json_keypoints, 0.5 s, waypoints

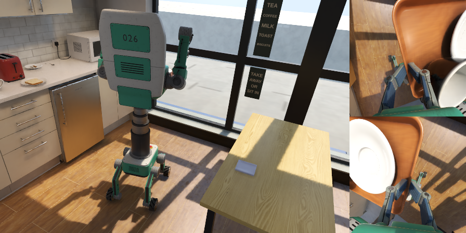R 482 -155 245, 0 35 -94, 0 -94 -35, 5. L 483 141 247, 0 -34 -94, 0 -94 34, 5. Base. Camera -1592 -626 924, 86 18 -47, 24 -97 6
{"right": {"points": [481.9, -197.4, 357.0, 482.0, -143.2, 249.2, 482.0, -167.0, 240.2]}, "left": {"points": [482.9, 181.4, 359.5, 482.5, 128.6, 251.0, 482.5, 152.5, 242.3]}, "base": [0.0, 0.0, 0.000]}

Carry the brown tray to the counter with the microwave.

{"right": {"points": [482.5, -195.3, 357.9, 482.5, -143.9, 249.0, 482.6, -163.0, 241.9]}, "left": {"points": [483.1, 181.1, 360.4, 482.7, 131.2, 250.8, 482.7, 150.0, 244.0]}, "base": [88.1, 61.2, 0.293]}
